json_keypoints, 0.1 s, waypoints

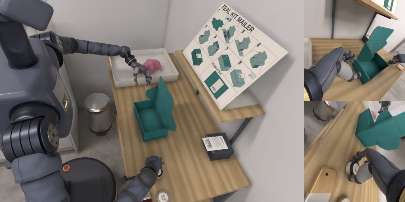R 450 -210 26, 36 -8 -93, 21 98 0, 45, tips 15 13 124, 24 70 125, 6 75 125, -10 41 64, -21 39 58. L 496 274 154, -16 -80 -57, -98 19 0, 45, tips 15 -17 125, 21 -77 125, 4 -77 126, -12 -78 121, -28 -79 109. Base. Camera 258 -550 920, 24 64 -73, 96 -27 9
{"right": {"points": [406.9, -201.1, 137.8, 443.2, -242.0, 26.1, 457.2, -178.3, 26.4], "thumb": [15.1, 12.7, 123.9], "index": [23.9, 70.4, 125.4], "middle": [6.4, 75.4, 124.9], "ring": [-9.8, 40.7, 63.9], "little": [-20.9, 39.5, 57.6]}, "left": {"points": [515.8, 370.9, 222.7, 464.5, 280.8, 154.2, 528.5, 268.1, 154.0], "thumb": [15.0, -16.7, 124.6], "index": [20.9, -77.0, 125.1], "middle": [3.7, -76.9, 125.7], "ring": [-12.1, -77.5, 121.2], "little": [-27.7, -79.2, 109.2]}, "base": [0.0, 0.0, 0.000]}

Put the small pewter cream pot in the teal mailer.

{"right": {"points": [408.1, -189.2, 170.5, 445.4, -222.9, 58.7, 456.4, -173.9, 58.8], "thumb": [16.0, 25.8, 122.8], "index": [23.0, 61.3, 123.5], "middle": [6.3, 69.2, 123.2], "ring": [-9.8, 40.7, 61.0], "little": [-21.0, 39.5, 55.4]}, "left": {"points": [515.9, 371.7, 220.6, 464.0, 280.9, 153.3, 528.4, 267.8, 153.3], "thumb": [14.8, -16.8, 124.7], "index": [20.9, -77.1, 126.0], "middle": [3.7, -77.0, 125.6], "ring": [-12.1, -77.6, 121.2], "little": [-27.5, -79.6, 108.7]}, "base": [0.0, 0.0, -0.001]}
